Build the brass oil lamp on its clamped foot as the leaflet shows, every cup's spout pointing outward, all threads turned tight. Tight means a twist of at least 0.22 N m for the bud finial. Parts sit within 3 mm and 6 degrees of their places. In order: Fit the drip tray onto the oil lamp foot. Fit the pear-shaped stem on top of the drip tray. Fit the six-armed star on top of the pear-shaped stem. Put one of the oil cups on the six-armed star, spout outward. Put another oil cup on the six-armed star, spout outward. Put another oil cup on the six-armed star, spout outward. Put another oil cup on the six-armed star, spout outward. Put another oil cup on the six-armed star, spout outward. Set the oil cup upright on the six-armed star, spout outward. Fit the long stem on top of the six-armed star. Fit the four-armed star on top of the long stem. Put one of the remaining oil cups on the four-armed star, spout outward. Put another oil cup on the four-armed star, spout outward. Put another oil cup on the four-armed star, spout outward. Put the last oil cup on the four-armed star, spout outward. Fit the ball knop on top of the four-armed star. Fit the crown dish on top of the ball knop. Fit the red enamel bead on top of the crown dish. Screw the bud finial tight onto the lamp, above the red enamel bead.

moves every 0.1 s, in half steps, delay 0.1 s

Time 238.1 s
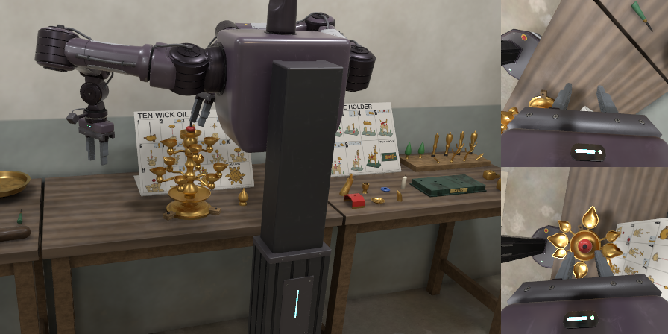C520 R468610651474595480439500580039e559535671 L394639628500600499419500558048e395544559

R596544542512476487517
R598566541513472485500
R592586537515472486500
R578602529514472488500
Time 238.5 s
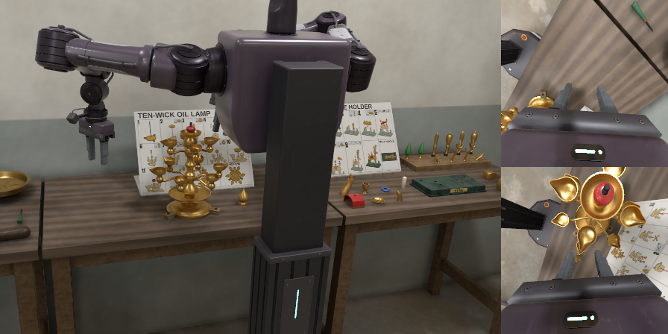C520 R488622660487598485426500567039e568533672 L394639628500600499419500558048e395544559

R566610521515472489500
R558616515514474491500
R550610509513476492500
R541600508512480494500
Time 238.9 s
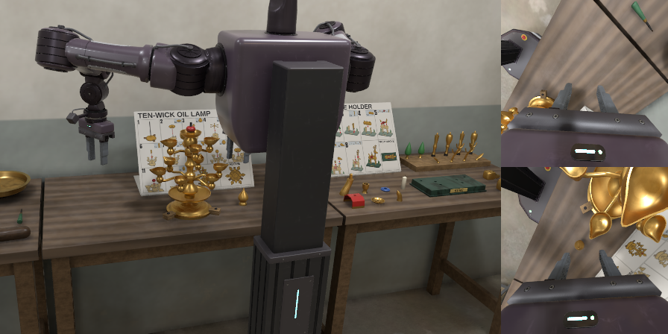C520 R502647665497600494413501550056e569541674 L394639628500600499419500558048e395544559

R529578504510486497500
R518554503506492499500
R509532501
hold
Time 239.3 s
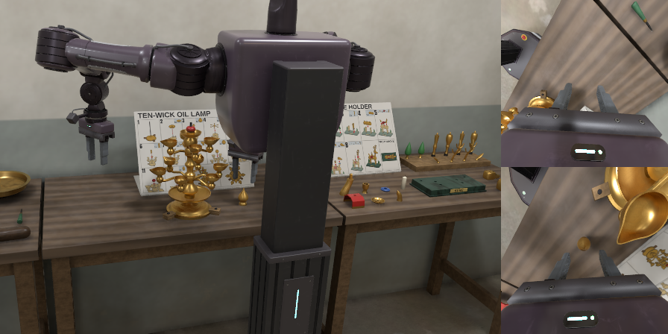C520 R507663666500600499409500541056e567549674 L394639628500600499419500558048e395544559

hold
R502498497
hold
hold
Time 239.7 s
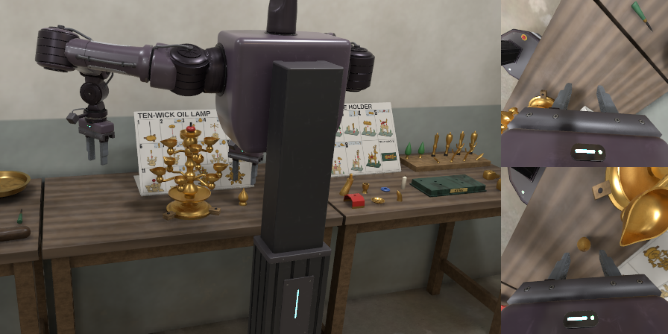C520 R507664666500600499409500542056e567550674 L394639628500600499419500558048e395544559

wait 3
R503512500
R502528497501500498500
R504546495
R502556497502500501500
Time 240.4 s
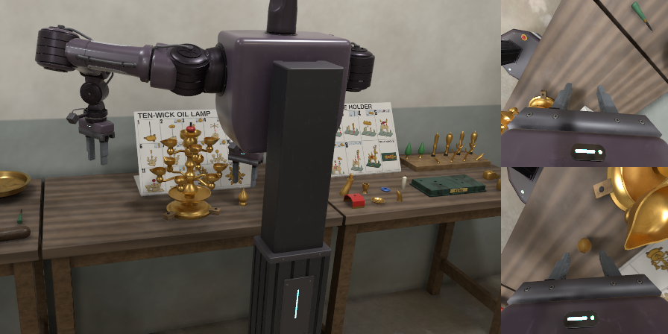C520 R507667665500600499409501542056e565552674 L394639628500600499419500558048e395544559

R503552500
R503544500
R501532498
R502520497
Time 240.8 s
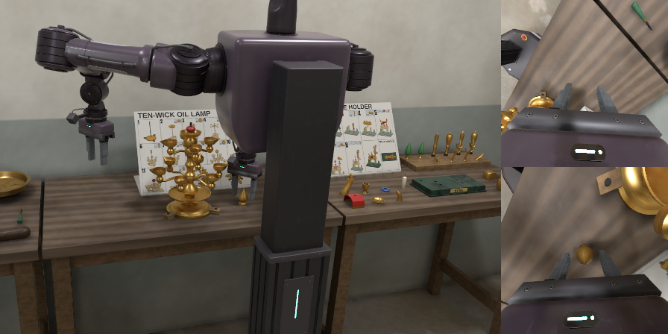C520 R507678665500600500409500542056e562559673 L394639628500600499419500558048e395544559

R501508498
hold
hold
R503498500500500500467
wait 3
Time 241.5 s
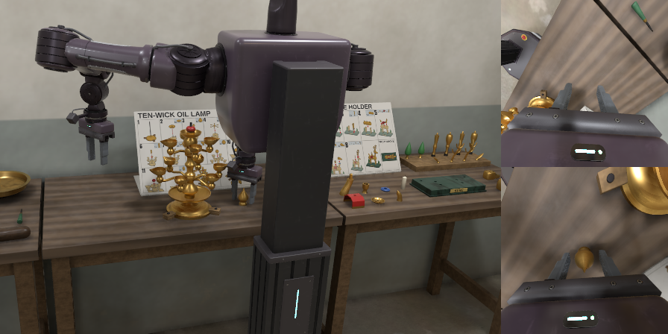C520 R507681665500600500409500542056e562561673 L394639628500600499419500558048e395544559

hold
hold
R501500498
hold
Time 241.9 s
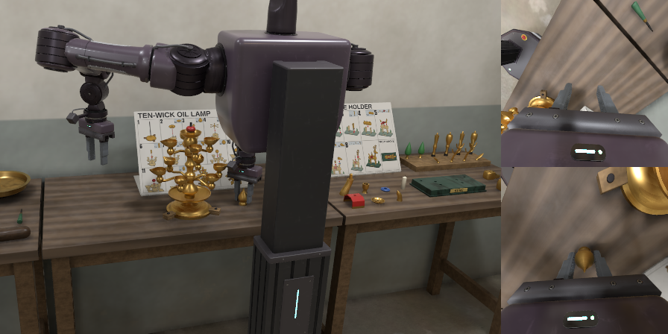C520 R507681665500600500409500542035e562561673 L394639628500600499419500558048e395544559

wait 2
R501480498
R499458502
R491426509500496500500
R483398513500494500500
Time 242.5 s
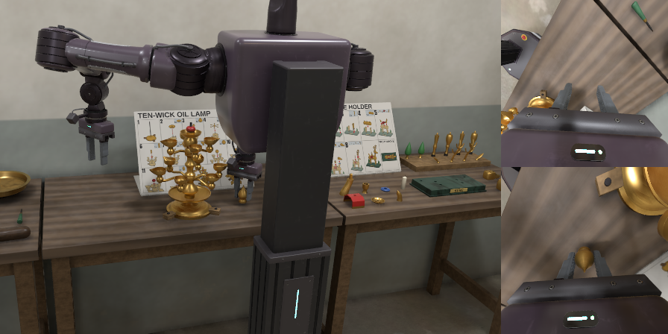C520 R506677665500600500409500541035e563559673 L394639628500600499419501558048e395544559

R471376516500492500500
R462370515500490500500
R454370509500488500500
R448372500500486500500e471426482
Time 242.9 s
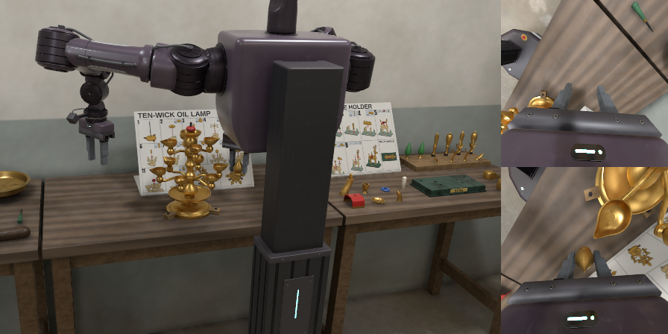C520 R500652669500600500407500536035e564543673 L394639628500600499419500558048e395544559

R443374491501486498500
R438380480501488498500
R429392461500488500500e442434458
R423402449500488500500e433434449
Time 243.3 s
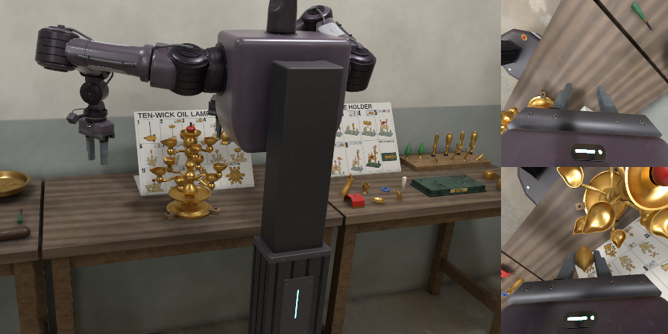C520 R487625667500600500404500526035e556528668 L394639628500600499419500558048e395544559

R425416443500490500500e431446445
R432432444499492502500e438454443
R451452455500494500500e454472454
R471468472500496500500e469488471
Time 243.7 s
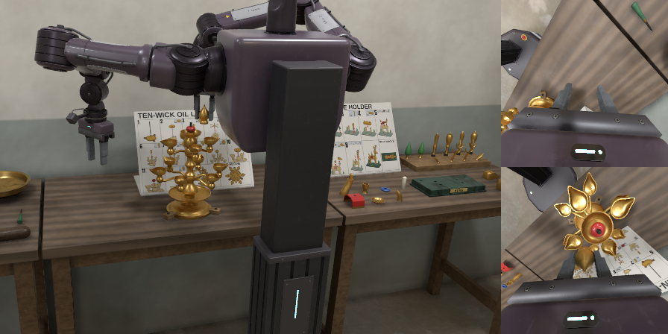C520 R470606655500600500402500519035e543515656 L394639628500600499419500558048e395544559

R488484486e483496486
Re494500495
hold
hold
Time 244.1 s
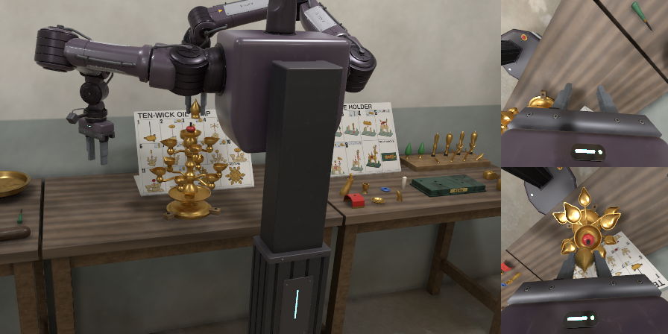C520 R466603652501600500401501517035e539513653 L394639628500600499419500558048e395544559

hold
hold
hold
hold
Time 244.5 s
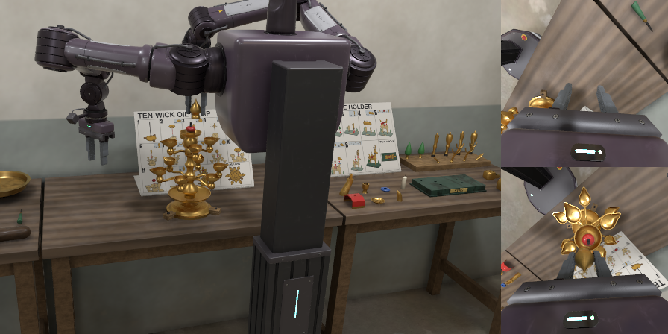C520 R465603652500600500401500517035e539513653 L394639628500600499419500558048e395544559

hold
hold
R504496498
hold
R504496498
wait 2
R495500489500500503500
R488502479
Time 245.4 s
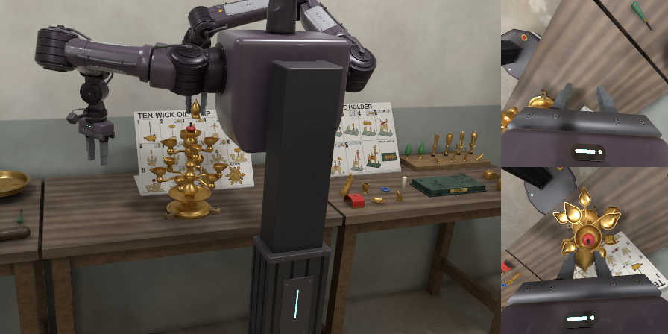C520 R465603652500600500401500517035e539513653 L394639628500600499419500558048e395544559

R488504479
R492506487
R497508493
R504508498
